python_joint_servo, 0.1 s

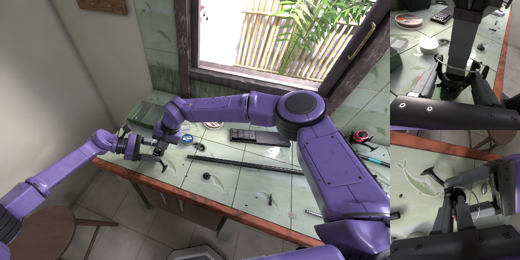R joints 96 12 66 78 99 59 -129, 530 66 74, 0 39 -92, 20 90 38, 13. L joints 54 43 106 76 120 70 -111, 529 80 55, -9 -92 -39, -100 8 4, 62. Torso joints 706. Base. Head -9 50. Camera 125 -12 657, 63 -10 -77, -15 -99 0
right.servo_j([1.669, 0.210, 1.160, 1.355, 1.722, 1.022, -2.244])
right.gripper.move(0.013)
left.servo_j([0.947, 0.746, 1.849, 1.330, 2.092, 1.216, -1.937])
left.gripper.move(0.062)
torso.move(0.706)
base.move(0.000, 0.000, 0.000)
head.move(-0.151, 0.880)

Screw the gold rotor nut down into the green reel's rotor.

right.servo_j([1.668, 0.208, 1.159, 1.351, 1.726, 1.026, -2.228])
right.gripper.move(0.009)
left.servo_j([0.947, 0.744, 1.848, 1.327, 2.090, 1.217, -1.937])
left.gripper.move(0.052)
